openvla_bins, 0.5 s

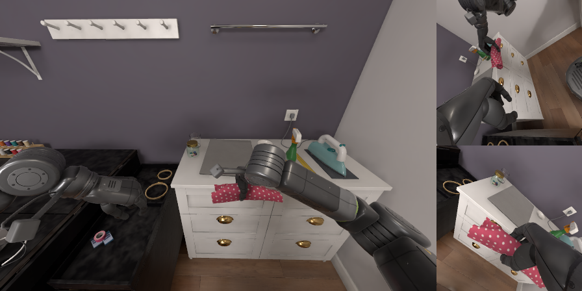R 79 160 488, 0 87 49, -5 -49 87, 25, tips 18 32 125, 21 72 126, 4 71 125, -13 68 122, -28 75 109. L -235 188 401, -5 78 63, -95 15 -27, 13, tips 14 -27 124, 15 -66 125, 6 -43 74, -10 -40 66, -22 -39 59. Base. Camera 744, 0 -87 -49

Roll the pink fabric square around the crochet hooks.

128 128 129 128 128 128 63 128 128 128 128 128 128 128 128 128 128 128 128 128 128 128 128 128 129 128 128 128 35 128 128 128 128 128 128 128 128 128 128 128 128 128 128 128 124 128 128
